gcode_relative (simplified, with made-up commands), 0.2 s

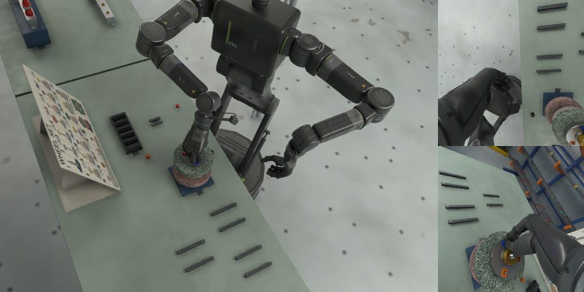R 504 94 1041, 1 0 -100, 97 22 2, 0, tips 14 41 124, 23 48 125, 6 49 123, -10 43 56, -22 42 51. L 389 320 1048, 9 -75 -66, 1 -66 75, 40, tips 15 -19 124, 21 -74 125, 4 -75 125, -12 -75 122, -28 -77 109. Base. Camera 1213 455 2294, -53 -21 -82, -52 85 11

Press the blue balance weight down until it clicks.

T1 G91 G1 X0.2 Y-0.2 Z14.3
T1 M100 (thumb) -1.0 -12.2 2.8
T1 M100 (index) 2.4 9.5 2.9
T1 M100 (middle) 0.0 8.3 2.0
T1 M100 (ring) -0.2 0.1 1.4
T2 G91 G1 X0.8 Y0.4 Z-0.5 A0.0 B0.0 C0.0 S40.0
